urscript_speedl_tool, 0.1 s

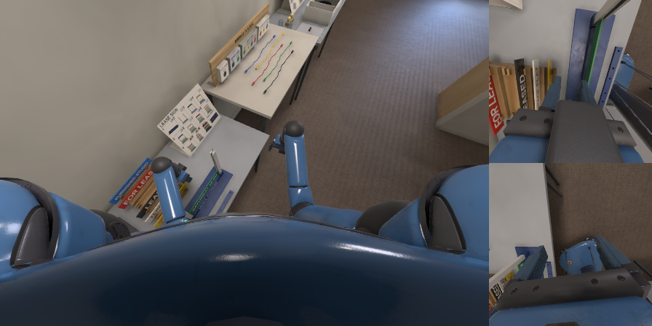R 184 735 416, -2 99 14, 94 7 -32, 94. L -305 804 297, 9 99 15, 85 0 -53, 36. Base. Camera 1049, 0 90 43, 100 0 0

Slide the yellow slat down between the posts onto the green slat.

speedl(in_tool([0.000, 0.000, 0.000, 0.00, 0.00, 0.00]), a=5) # right
rq_move(0) # right
speedl(in_tool([0.000, 0.000, 0.000, 0.00, 0.00, 0.00]), a=5) # left
rq_move(156) # left
set_base([-0.022, 0.066, 0.00])
